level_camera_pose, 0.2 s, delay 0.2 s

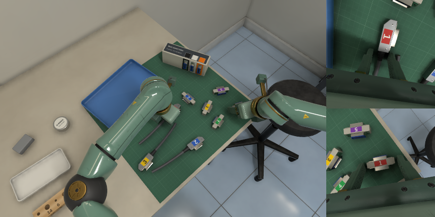R 261 706 371, -14 87 48, 96 0 29, 72. L -8 710 333, 11 99 12, 77 -1 -64, 34. Camera 1526, -2 89 46, 100 2 0
R565676343486587548596500529072 L498677333511599512577499436034

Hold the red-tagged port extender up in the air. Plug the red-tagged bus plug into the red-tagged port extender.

R565677343486587548596500529032 L498678333511598513577500436000
